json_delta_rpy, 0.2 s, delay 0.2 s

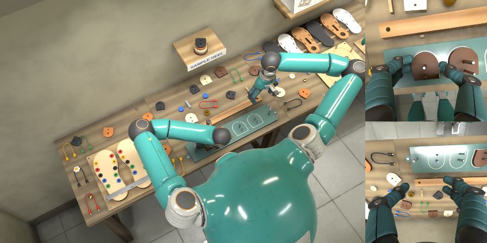R 380 -298 151, 0 0 -100, -2 100 0, 68, tips 0 -43 145, 12 42 147, -12 42 147. L 347 -22 34, 39 0 -92, -17 -98 -7, 54, tips 0 35 145, 12 -33 146, -12 -39 147. Base. Camera -219 316 1475, 44 -17 -88, -47 -88 -6

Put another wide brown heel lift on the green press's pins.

{"right": {"position": {"x": 33.8, "y": -13.2, "z": -10.5}, "rotation": {"roll": 0.6, "pitch": -1.4, "yaw": 0.1}}, "left": {"position": {"x": -0.2, "y": 2.9, "z": 41.5}, "grip": 0.47, "thumb": {"thumb_x": 0.0, "thumb_y": -2.2, "thumb_z": 0.0}, "index": {"index_x": 0.0, "index_y": -3.6, "index_z": 1.0}, "middle": {"middle_x": 0.0, "middle_y": 0.9, "middle_z": 0.0}}}
